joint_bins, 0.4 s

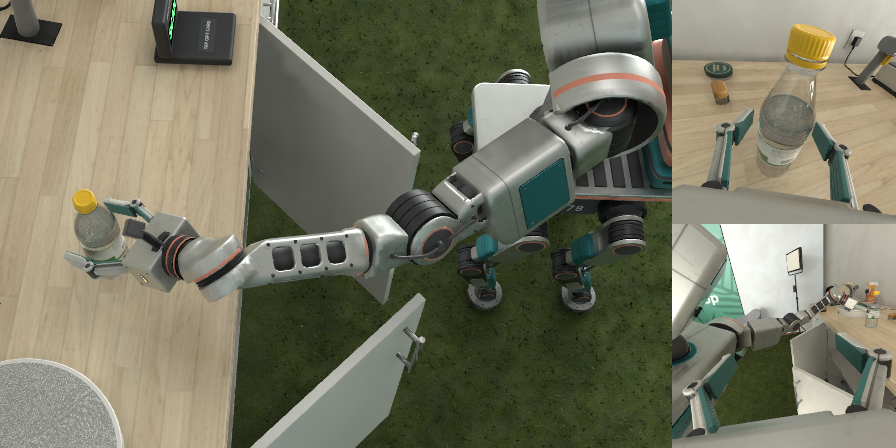R joints 77 35 -11 137 -90 73 -25, 416 -62 1149, -2 100 -7, 100 3 8, 144. L joints 104 35 -17 34 -132 80 -70, 943 513 1006, 81 -40 -43, -45 -89 0, 94. Torso joints 127. Camera 600 1116 2196, -2 -47 -88, -100 -2 3

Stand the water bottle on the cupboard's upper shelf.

128 128 128 128 128 128 128 255 128 128 128 128 128 128 128 97 128
